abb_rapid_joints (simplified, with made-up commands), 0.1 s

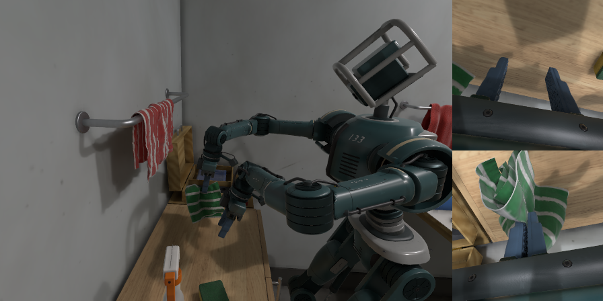R joints 89 25 -88 80 81 -86 58, 564 -108 154, 17 0 -99, 5 100 0, 3. L joints 86 24 -98 102 62 -78 84, 498 55 96, 38 1 -92, -2 100 0, 51. Torso joints 390. Base. Camera 513 781 585, -2 -95 -30, -100 1 3
T_ROB_R: MoveAbsJ [89.0,24.8,-88.4,79.7,80.6,-85.5,58.0], v10, fine, tool0;
T_ROB_R: g_MoveTo 3.3;
T_ROB_L: MoveAbsJ [86.3,24.4,-98.5,102.2,61.8,-77.8,84.1], v10, fine, tool0;
T_ROB_L: g_MoveTo 50.8;
Set_torso [389.6];
Set_base [0.0,0.0,0.0];

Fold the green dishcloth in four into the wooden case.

T_ROB_R: MoveAbsJ [88.3,26.0,-88.5,80.2,80.2,-84.9,57.3], v60, fine, tool0;
T_ROB_R: g_MoveTo 0.1;
Set_base [-0.2,-0.1,0.0];
